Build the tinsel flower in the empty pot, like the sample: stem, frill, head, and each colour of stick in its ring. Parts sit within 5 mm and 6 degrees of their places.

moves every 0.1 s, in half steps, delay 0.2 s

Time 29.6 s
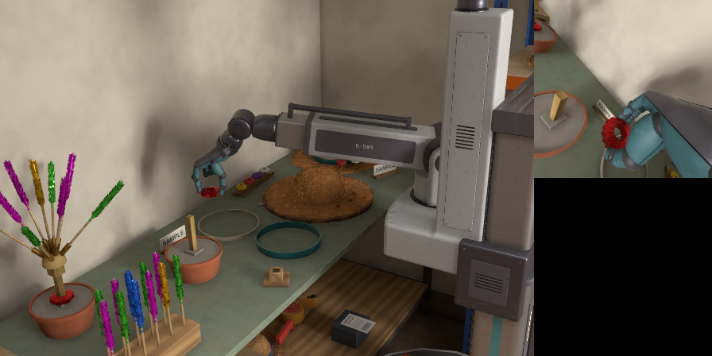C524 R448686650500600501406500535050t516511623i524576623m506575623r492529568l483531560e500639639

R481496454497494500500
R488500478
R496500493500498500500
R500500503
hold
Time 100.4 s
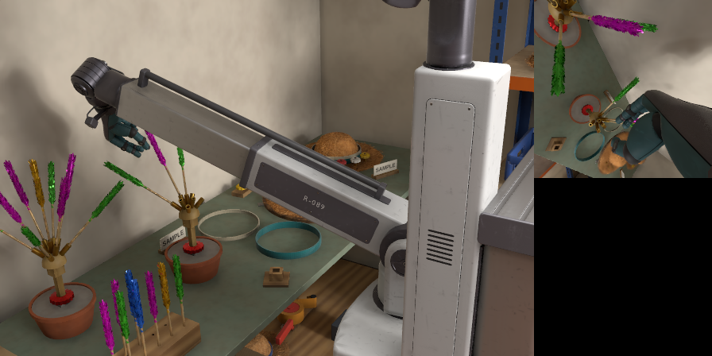C524 R421636606571569515438550560024t515528622i524567623m507567623r491532578l482532570e425594574

hold
hold
hold
hold
hold
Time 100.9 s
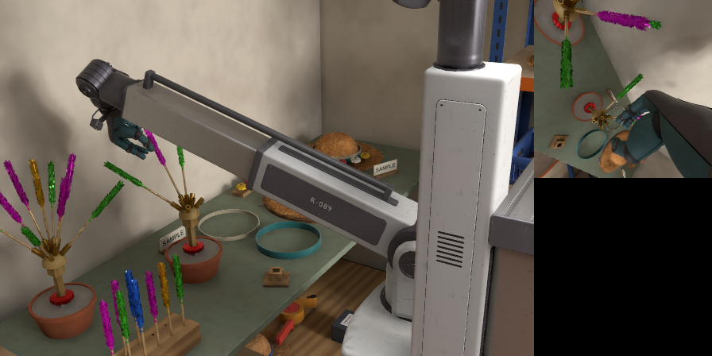C524 R422637606571569514439551561024t515528622i524567623m507567623r491532578l482532570e426594574

R501502499
R505506480500504506500
R511512457500508511500
R517514430503512520500
R524514412505516527500
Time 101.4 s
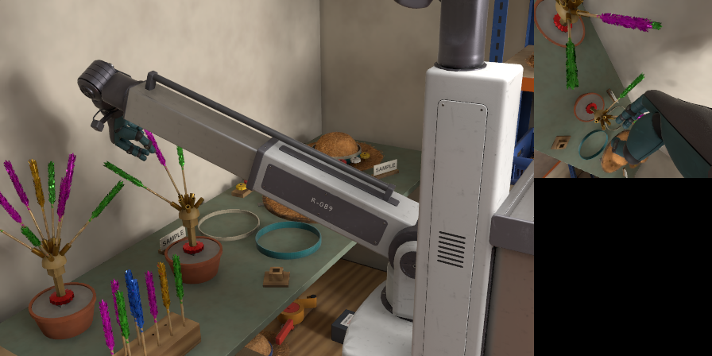C524 R423638601569572513438548562024t515528622i524567623m507567623r491532578l482532570e428595570

R524516406503520531500
R520518408502520532500
R515524409501522531500
R511532411502522530500
R507540409502522530500
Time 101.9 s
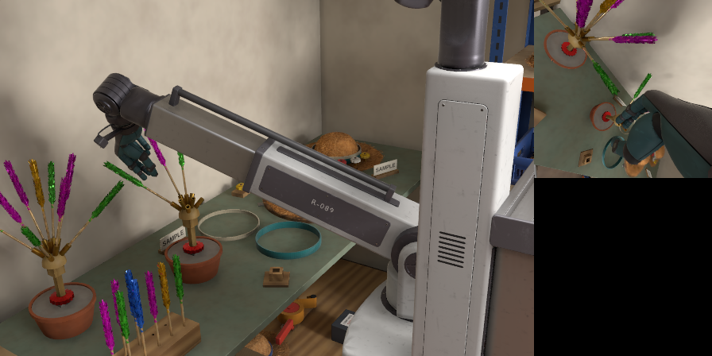C524 R427643577549587506439529574024t515528622i524567623m507567623r491532578l482532570e444599548

R503546408502524530500
R503550408500524528500
R506552411500524528500
R510552415500524528500
R513550418502526527500
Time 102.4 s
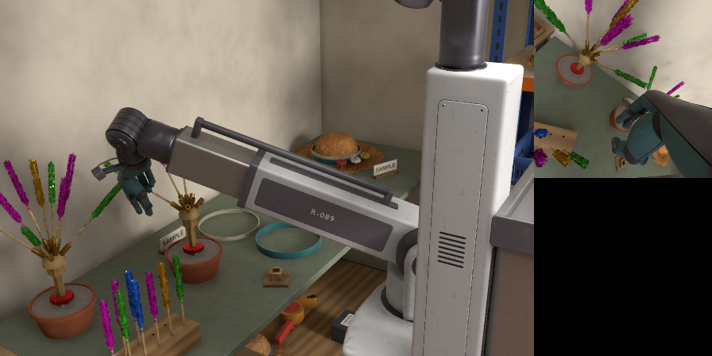C524 R427656552525597501451512586024t515528622i524567623m507567623r491532578l482532570e455611526

R514548428500524525500
R515546439500520525500
R511542460500516520500
R507536479500510511500
R503522494499504504500
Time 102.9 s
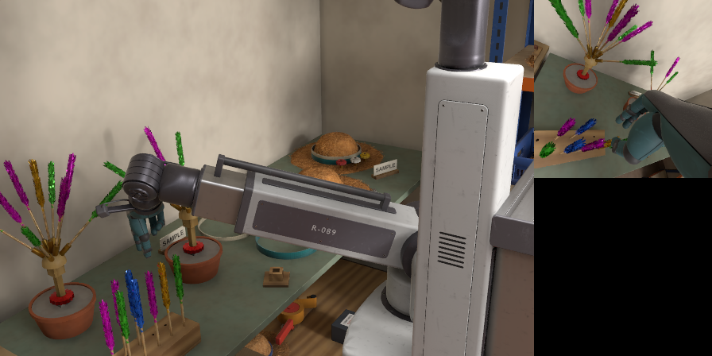C524 R430668534502600500467500595024t515528622i524567623m507567623r491532578l482532570e465624509

R501506501499502501500
hold
hold
hold
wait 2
R499502504
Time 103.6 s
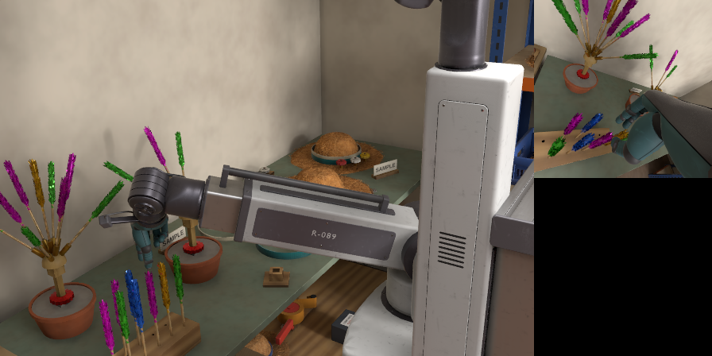C524 R430671533500600500470500595024t515528622i524567623m507567623r491532578l482532570e466627508

hold
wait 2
R500520503
R499542501
R499550501
R499542501
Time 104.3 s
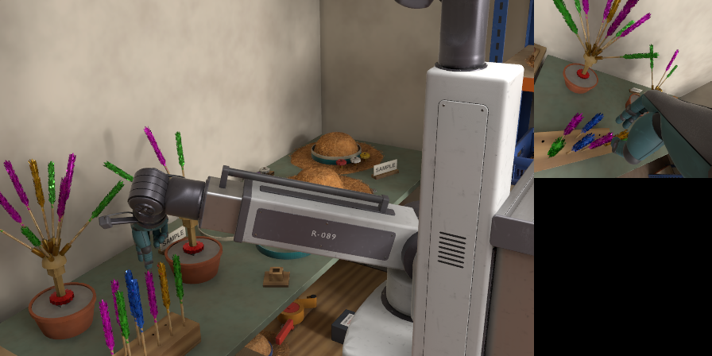C524 R430674533500600500470500595024t515528622i524567623m507567623r491532578l482532570e466630508

R500524503
R500510503
hold
Rt500501500i500494499m500499500
Rt500504500i500491498m500496500
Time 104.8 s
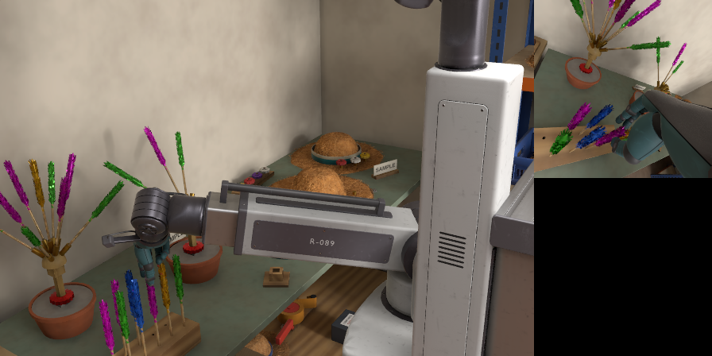C524 R430681533500600500470500595024t515528622i524567623m507567623r491532578l482532570e467635508

hold
Rt500504500i499497499m500496500
Rt500504500i500501500m500496500
Ri500502501m500496500
Rt500504500i500506501m500495500
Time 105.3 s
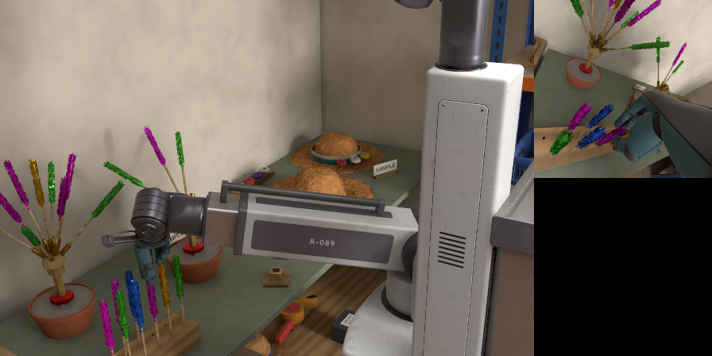C524 R430681533500600500470500595013t515533622i524558622m507563623r491532578l482532570e467635508

Rt500504500m500495500
Rt500502500m500497500
Rt500503499i500497500m499499499r500499499l501500499
Rt501507497i499495499m499497498r500499496l501499497
Rl502499496
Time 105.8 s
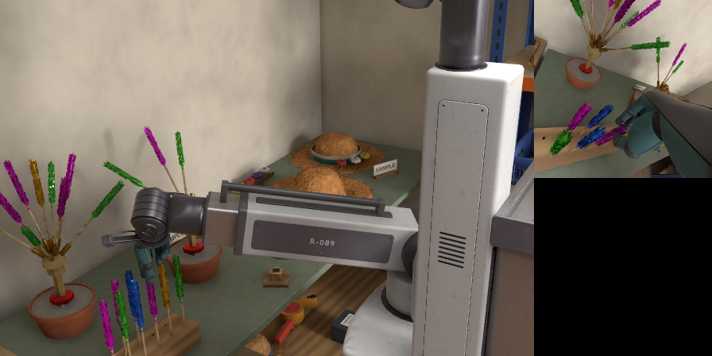C524 R430681533500600500470500595011t515535622i524564623m507558623r491532578l482532570e467635508

R500500503t500507497i499496499m500495498r500499496l502499496
Rt500506498r500499496l502500496
Rr500499496l501499496
R500496503r500499496l501500496
R499480504i500498500r500499496
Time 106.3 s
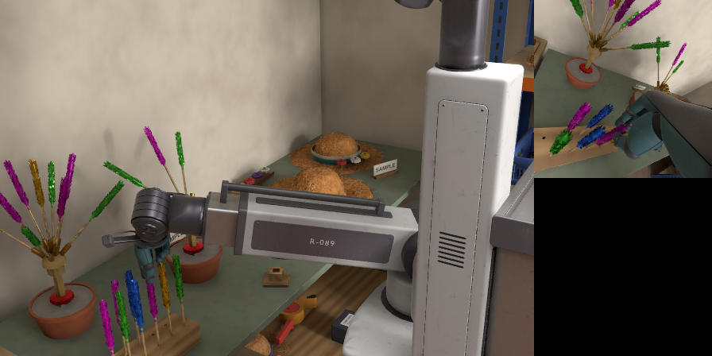C524 R430681533500600500470500595007t515537621i523560622m506558623r492530573l483531564e467635508

R499462504r500499496l501500498
R499442504r500499496l500500498
R500430503
R500436503
R500454503t500508497m499495498r500500497l501501499
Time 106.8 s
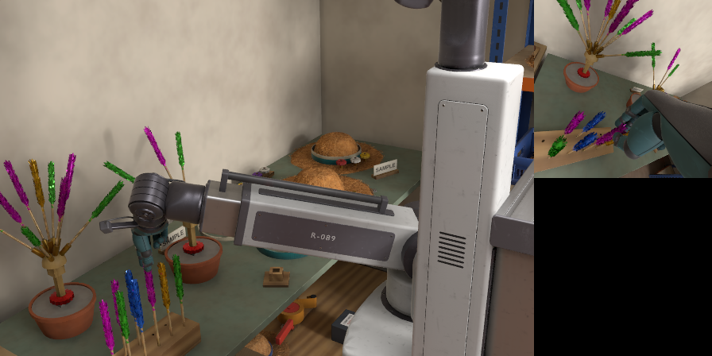C524 R430670533500600500470500595007t515537621i523560622m506558623r492529568l483530559e466626508

R500476503t500509497i500497499r500500497
R500492503t499506498i500499499m500496498
Rr500501498
Rl500500501
R500498506t499504499i500498500m500496499
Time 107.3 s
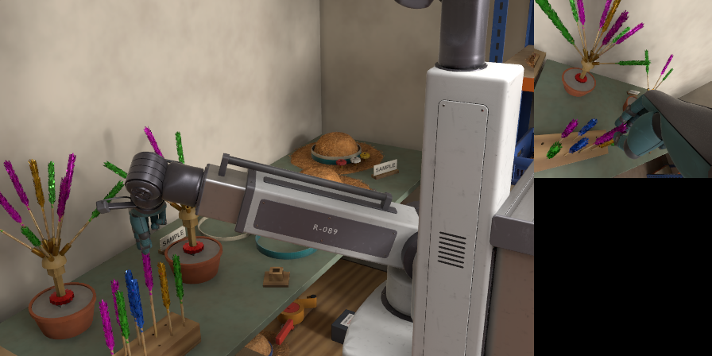C524 R430664533500600500470500595007t515537621i524560622m506558623r492529566l483531558e466621508

R499480516499500501500t499503499i500499500m500497499r499500500l500500503
R501462531496502504500t499502499r499500501l501500504
R504454559493504510500t499503499r499500502l501500504
R507452588492504511500r500500502l501500504
R510456604490504513500i500500501
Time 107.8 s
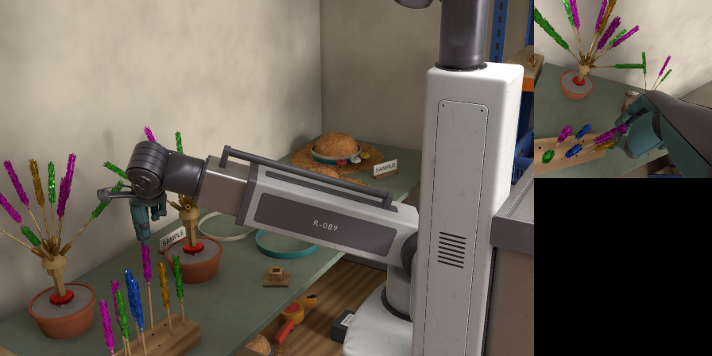C524 R430657539497600497471502596008t515536621i524560622m507558623r492529568l483531560e467615514

R513462607490506513500t499503499r500500501
R517466609492506511500l500500503
R520470609490506510500t499502500r500500501
R526470608490504507500
R529470606492504506500
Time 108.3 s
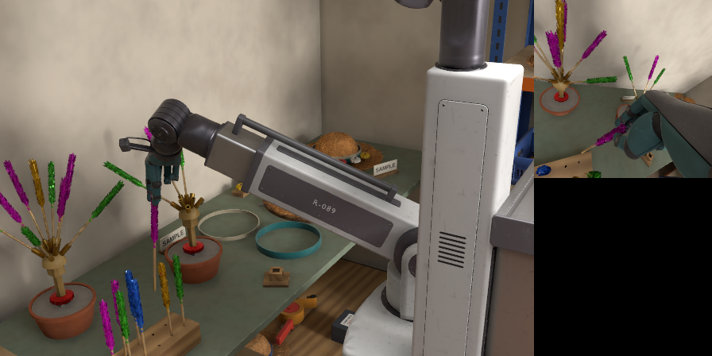C524 R435646569485598487475509596008t515536622i524560622m507558623r492530571l483531564e473607539

R533472604493504504500t500503499m500498499l501501502
R536472604494506503500r499500500
R540470603494506500500
R543470600494504497500
R544470598494504497500
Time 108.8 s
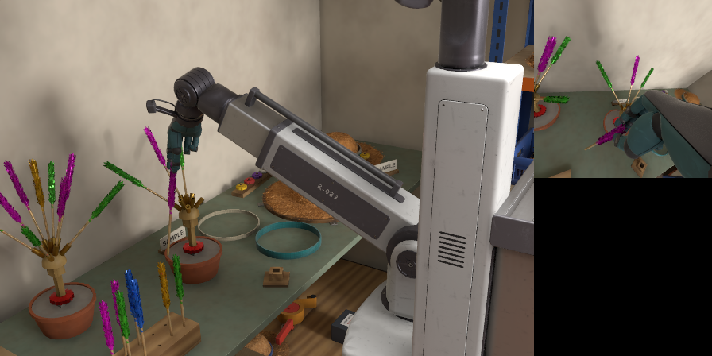C524 R443639593482597482478514597008t515536622i524560622m507559623r492530572l483531565e480599564

R544470598494504497500
R544470598494504497500
R546470600494504497500
R546470600494504500500
R544468598494504500500
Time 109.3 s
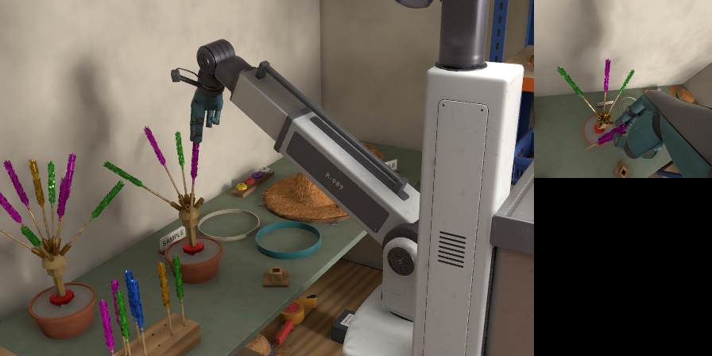C524 R455631618484596476482521596008t515536622i524560622m507559623r491530573l482531565e487590588

R541470598494504500500
R538470601493504502500
R536472601492504503500
R533472601492506503500
R526478592493506504500
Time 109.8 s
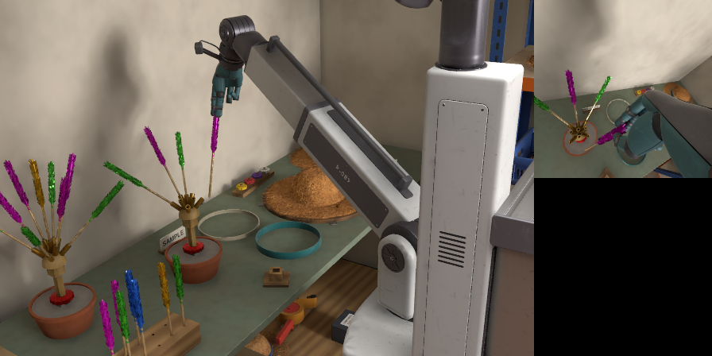C524 R466623643481594470484527595008t515536622i524560622m507559623r491530573l482531565e495581614

R515486576493504504500
R504498551494504506500
R493504527496502504500
R492504509
hold
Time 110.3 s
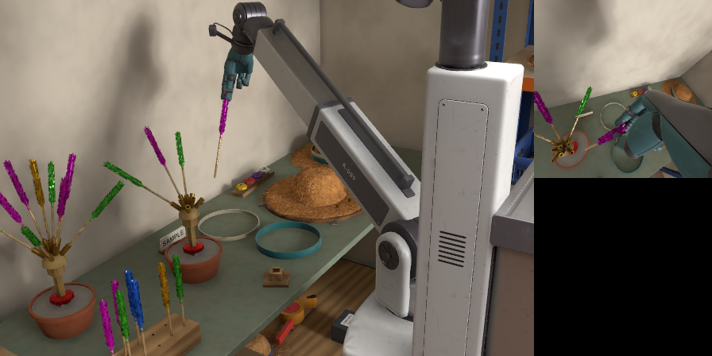C524 R469620660476591465486533593008t515536622i524560622m507559623r491530573l482531565e498578632

hold
hold
R499500501
hold
R497500500
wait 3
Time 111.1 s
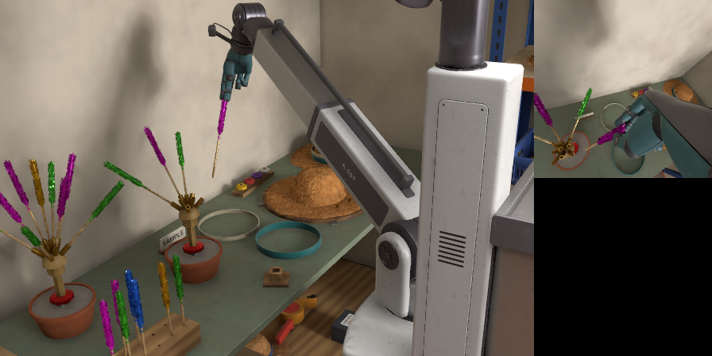C524 R469620660476591465486532594008t515536622i524560622m507559623r491530573l482531565e498578632

R480508495
R460514487
R443520481
R442522480
R454522484
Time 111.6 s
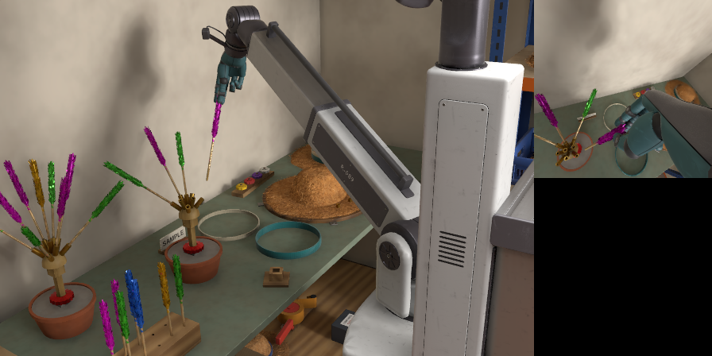C524 R462623658476591465486533594008t515536622i524560622m507559623r491530573l482531565e492580630

R473520488
R487520490
R494522492
R494526492
R493532490
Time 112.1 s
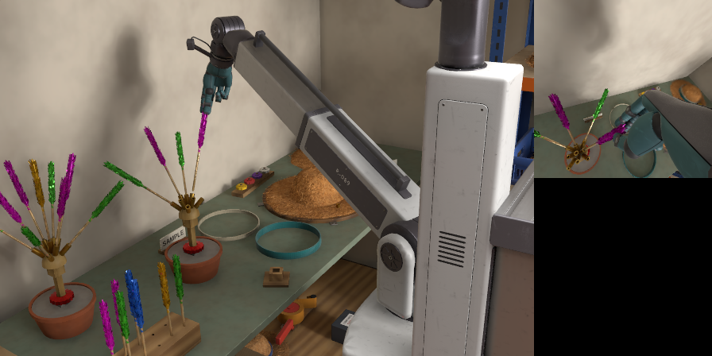C524 R455628654476591465486532594008t515536622i524560622m507559623r491530573l482531565e486585627

R493534487
R493530487
R494520492
hold
hold
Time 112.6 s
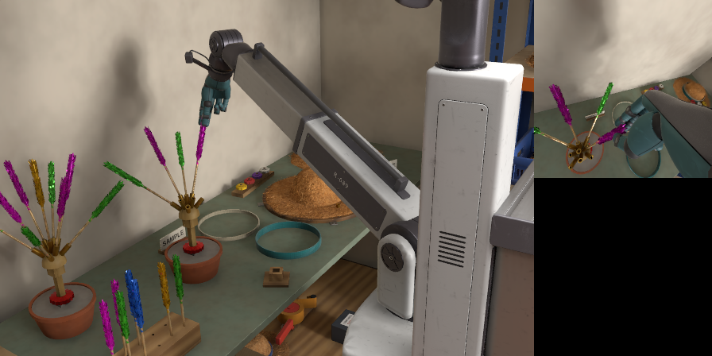C524 R453636651476591465486532594008t515536622i524560622m507559623r491530573l482531565e485592624

hold
Rt501503499
Rt501501500m500499500r500501500l500500501
Rt499500500m500501500r500500499l499500500
Rt499499500i500501500r500500499l501500500
Rm500501500r500499500l501500500
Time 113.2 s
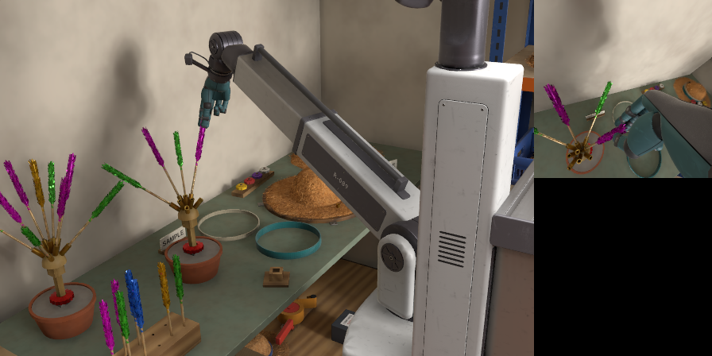C524 R453636651476591465486532594009t515536622i524560622m507559623r491530573l482531565e485592624

Rt500499500i500502500m500501500l501500500
Rt500498500i500502501m500502500
hold
Rm500502500r500501502l500501502
Rr500501503
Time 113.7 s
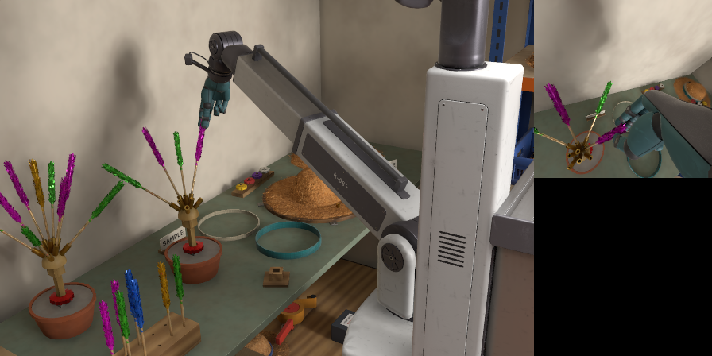C524 R453636651476591465486532594013t514534622i524562623m507561623r492529573l482531565e485592624

Rt501500500i500499500m499500500l500501502
R503486506t501497500i500502500m500503500r500501503l500501502
R507464515t501495500i500505500m500505500l500501504
R507454513
R504460501t500497500i500503500
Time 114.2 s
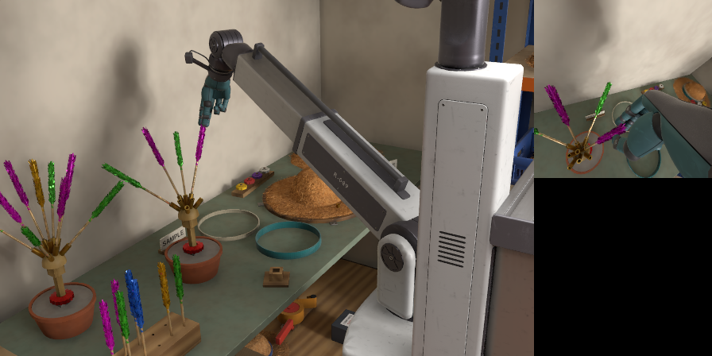C524 R454633653476591465486532594019t515531622i524564623m507565623r492531577l482532568e486589625

R498474470504498499500
R488490435507496496500
R477506406510494496500
R473518393510492496500
R471526389510490496500
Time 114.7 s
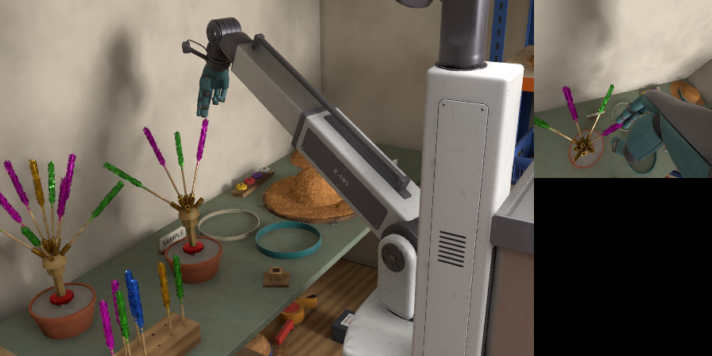C524 R452627642479593469485528595024t515528622i524567623m507567623r492531578l482533570e484585613

R470528390507492496500
R471532392507492496500
R471534392507492496500
R470536393507492496500
R470536393507492496500
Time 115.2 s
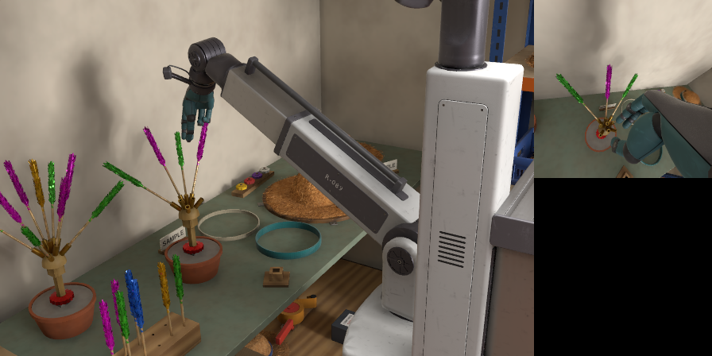C524 R445635613485596476479521595024t515528622i524567623m507567623r492531578l482533570e479593584

R470536393507494496500
R470536393507494496500
R469538394506492497500
R470538393506492497500
R471536394506494497500
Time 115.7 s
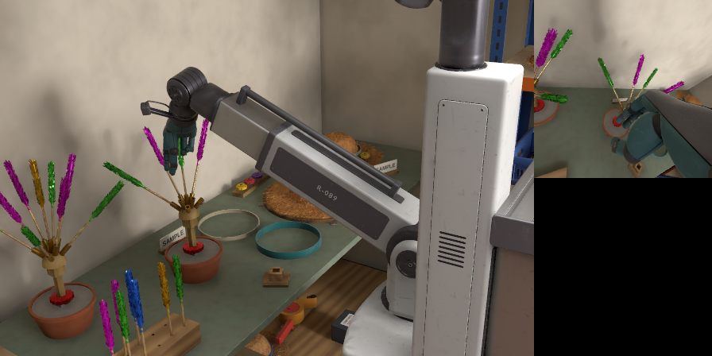C524 R437645584489598482473515595024t515528622i524567623m507567623r492531578l482533570e473603557

R470534393506494497500
R470534393506492497500
R470534393507492496500
R470532393507492496500
R470532393506492497500
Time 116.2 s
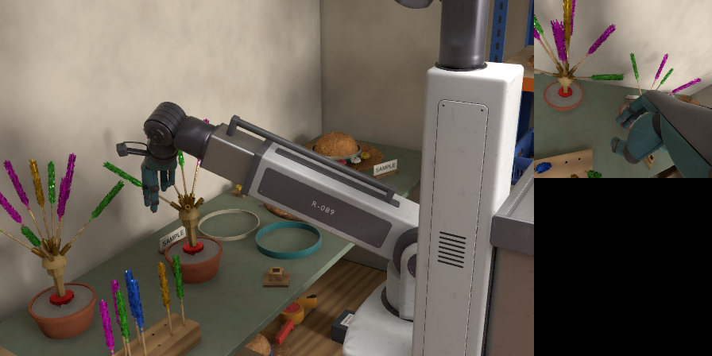C524 R429654556493599489468509594024t515528622i524567623m507567623r492531578l482533570e468611531

R470534393506492497500
R471536394507492496500
R471538397507492496500
R473540404507492496500
R479540424506494497500
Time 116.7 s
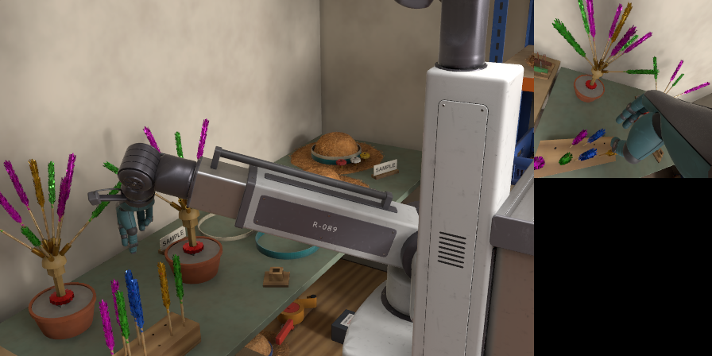C524 R422663528498600496462503592024t515528622i524567623m507567623r492531578l482533570e461620506

R486538451506494497500
R493524479
R497512494
hold
hold
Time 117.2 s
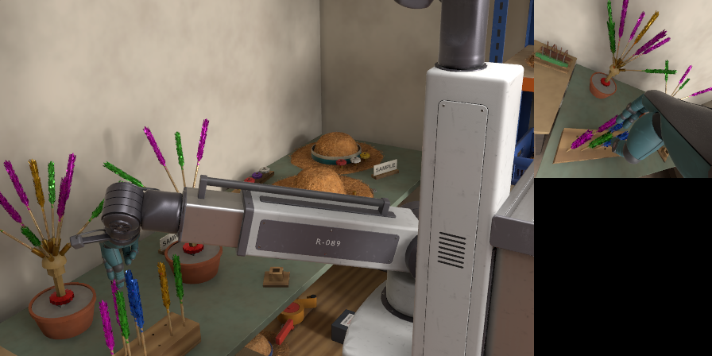C524 R418671516500600500458500591024t515528622i524567623m507567623r492531578l482533570e458626494

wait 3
R500498506
hold
hold
R500502503
R497514506
R496528507
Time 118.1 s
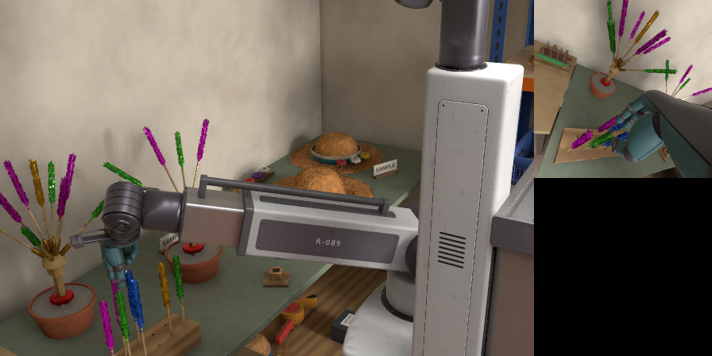C524 R419671516500600500458500591024t515528622i524567623m507567623r492531578l482533570e458626495

R496536507
R499538504
R500534503
R500528503
R499514504
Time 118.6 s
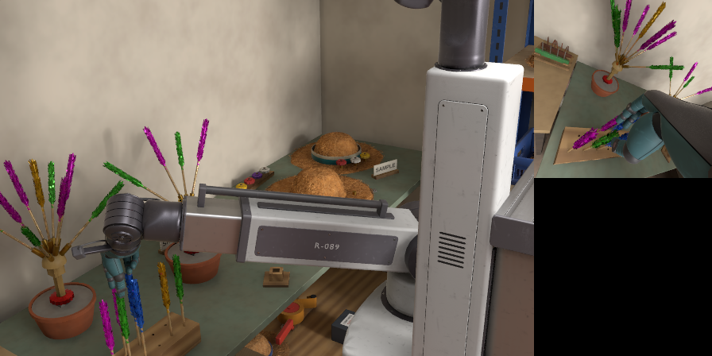C524 R418679517500600500458500591024t515528622i524567623m507567623r492531578l482533570e458633495

hold
R500500503
Rt500504500i500495500m500496500
Rt500506500i500494500m500495500
Ri500494499m500495500
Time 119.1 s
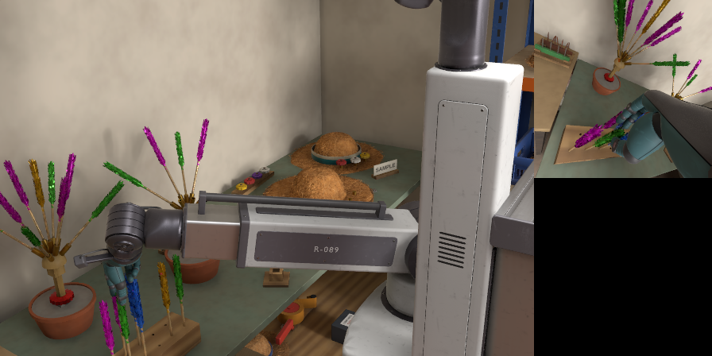C524 R418681517500600500458500591024t515528622i524567623m507567623r492531578l482533570e458635495

Rt500505500i500495499m500495500
Rt500504500m500495500
Rt500499500i500499500m500495500
Rm500495500
Ri500499500m500495500
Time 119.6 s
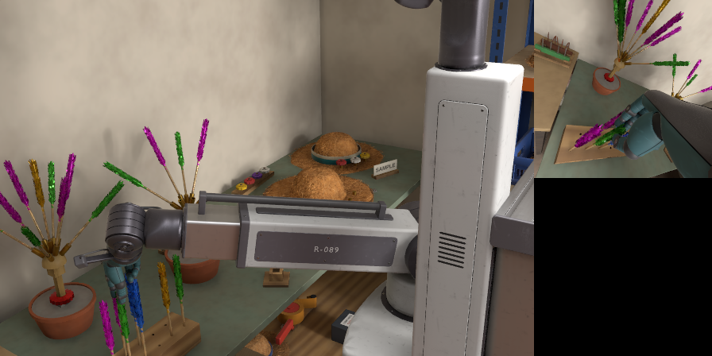C524 R418681517500600500458500591010t515534623i524559622m507559623r492531578l482533570e458635495

Ri500496499m500495500
Ri500495499m500496500
R500500503i500495499
Rt500503499i499500500
Rt501509498i499499500m499497499r500500498l501500500
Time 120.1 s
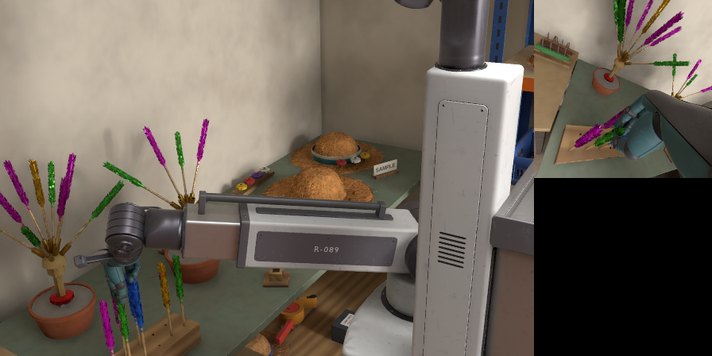C524 R418681517500600500458500591008t515531623i524556622m507553623r492531578l482533570e458635495

Rt501514496i499497499m499495497r500499496l501499496
Rt501513496i499495499
Ri498493498m500494497r500499496l502499496
Ri498492498m500497499r500499496l502500496
Rr500499496l501500496
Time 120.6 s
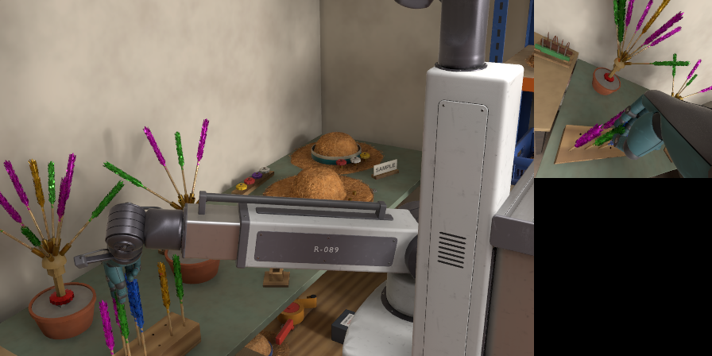C524 R418681517500600500458500591004t515535622i524557622m506550622r492530575l482532566e458635495

Rt501511496r500499496l501499496
R500494503r500499496l500499496
R501476501r500499496l500500496
R500456500r500499496l500500497
R500434500r500499496
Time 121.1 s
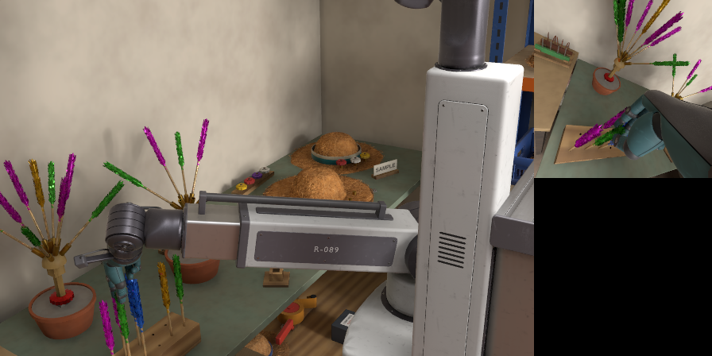C524 R418680517500600500458500591003t515535622i524557622m506549622r492529570l483531560e458633495

R500430503
R500440503m500499499r500500497l500500499
R500460503
R499480501
hold
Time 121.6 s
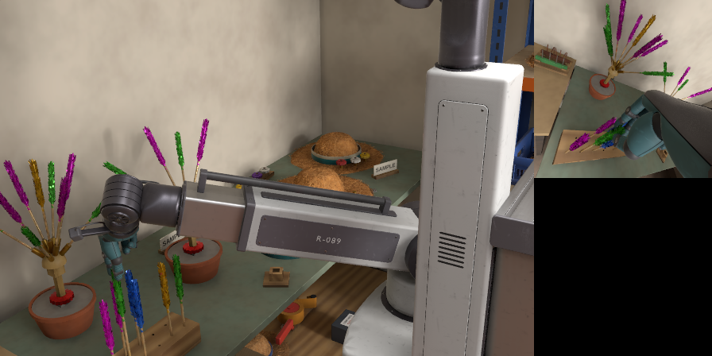C524 R418664516500600500458500591003t515535622i524557622m506549622r492528565l483531557e458621495

Rt500511496r500501498
hold
hold
R512480511494498500500
R527460524489494500500t501509497i499495498m500499500
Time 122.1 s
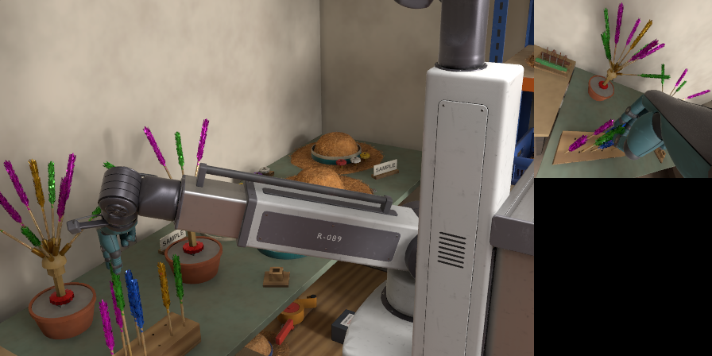C524 R418664516500600500458500591003t514535622i524557622m506550622r492529564l483531556e457620495

R552450544479488502500t501507498m500500501l501500502
R570452560470486502500t501506498i499496499m500501501r499501500l501500503
R580458572466488503500t501505498r499501502l501500504
R581464578468492502500r499500503l500500505
R578470584470498499500t501505499i499497499r500500503l500500505
